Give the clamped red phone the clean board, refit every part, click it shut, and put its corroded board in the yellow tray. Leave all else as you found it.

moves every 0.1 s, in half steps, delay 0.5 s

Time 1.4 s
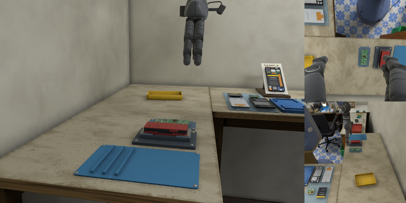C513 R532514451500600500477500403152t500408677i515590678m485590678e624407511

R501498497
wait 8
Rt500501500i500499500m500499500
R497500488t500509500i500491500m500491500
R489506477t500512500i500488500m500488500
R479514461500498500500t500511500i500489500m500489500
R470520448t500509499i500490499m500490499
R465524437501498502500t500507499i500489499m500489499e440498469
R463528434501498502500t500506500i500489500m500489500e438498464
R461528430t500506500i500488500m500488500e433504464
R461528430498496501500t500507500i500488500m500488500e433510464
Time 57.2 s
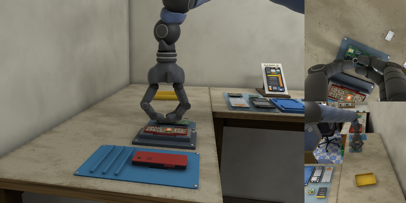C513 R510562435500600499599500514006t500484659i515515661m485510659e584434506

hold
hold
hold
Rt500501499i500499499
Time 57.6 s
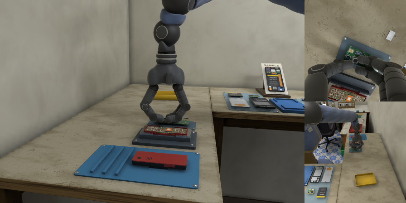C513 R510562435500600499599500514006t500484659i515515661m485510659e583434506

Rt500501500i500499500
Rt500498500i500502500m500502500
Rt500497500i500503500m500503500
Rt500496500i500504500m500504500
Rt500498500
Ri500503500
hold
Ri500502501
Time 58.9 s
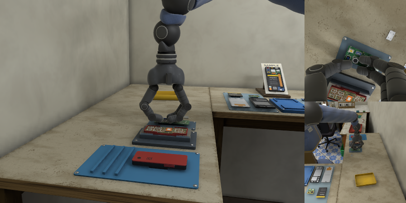C513 R510562435500600499599500514014t500481659i515519661m485514659e583434506

R503468483t500501500i500498499
R503468461
R502476437e474482466
R501486421
R502494417m500501501
R501500430500498500500
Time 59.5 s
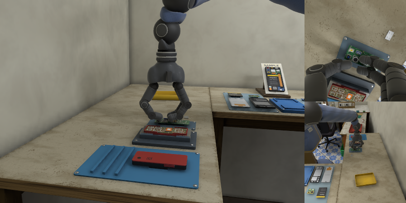C513 R510560435500600499599500514014t500481659i515519661m485515659e584433506

R501500444
R502500459
R502504472e486502485
R502506486
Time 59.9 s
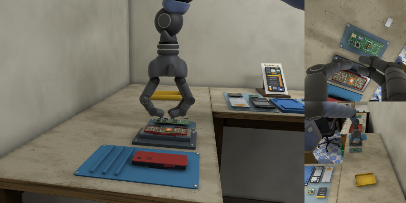C513 R510555421500600500599500514013t500481659i515518661m485516660e577429497

R502504495
hold
hold
hold
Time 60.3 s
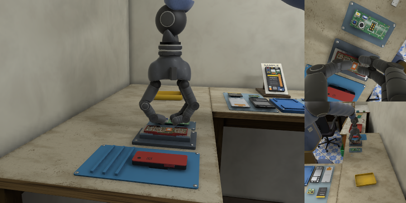C513 R510556410500600500599500514013t500481659i515518660m485517660e573429492

hold
hold
hold
hold
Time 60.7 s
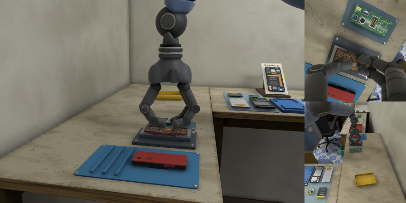C513 R511557409500600500599500514013t500481659i515518660m485517660e572429491

R501498497
hold
hold
R501500497
R501504497
R501506497
R499506498
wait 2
Rt500504500i500495500m500495500
